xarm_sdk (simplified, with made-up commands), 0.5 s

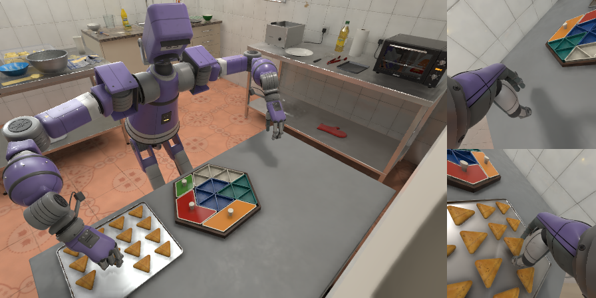R 489 -462 928, 0 -1 -100, 87 50 0, 30, tips 15 15 125, 14 77 125, 6 44 67, -10 41 60. L 439 299 1008, 0 0 -100, -94 35 0, 50, tips 15 -15 125, 24 -79 126, 7 -79 125, -10 -40 66. Base. Camera 949 -449 1602, -58 53 -62, 66 75 2
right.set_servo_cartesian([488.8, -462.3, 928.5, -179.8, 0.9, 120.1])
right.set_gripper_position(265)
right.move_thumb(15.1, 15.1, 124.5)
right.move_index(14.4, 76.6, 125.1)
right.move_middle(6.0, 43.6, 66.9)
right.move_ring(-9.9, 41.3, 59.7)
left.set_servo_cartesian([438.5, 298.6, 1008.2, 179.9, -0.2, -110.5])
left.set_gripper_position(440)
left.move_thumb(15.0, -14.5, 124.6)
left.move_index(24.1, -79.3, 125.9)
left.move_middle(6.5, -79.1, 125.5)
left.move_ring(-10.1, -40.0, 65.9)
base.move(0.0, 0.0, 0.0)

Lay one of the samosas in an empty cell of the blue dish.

right.set_servo_cartesian([492.5, -362.3, 967.4, -179.8, 8.2, 119.6])
right.set_gripper_position(129)
right.move_thumb(15.1, 20.7, 124.1)
right.move_index(14.9, 71.2, 124.5)
right.move_middle(6.0, 43.5, 66.7)
right.move_ring(-9.9, 41.4, 59.7)
left.set_servo_cartesian([438.3, 298.7, 1008.3, 180.0, -0.2, -110.5])
left.set_gripper_position(437)
left.move_thumb(15.1, -14.3, 124.6)
left.move_index(24.1, -79.4, 125.9)
left.move_middle(6.2, -79.0, 125.4)
left.move_ring(-10.1, -39.9, 65.9)
base.move(-0.1, 0.0, 0.0)
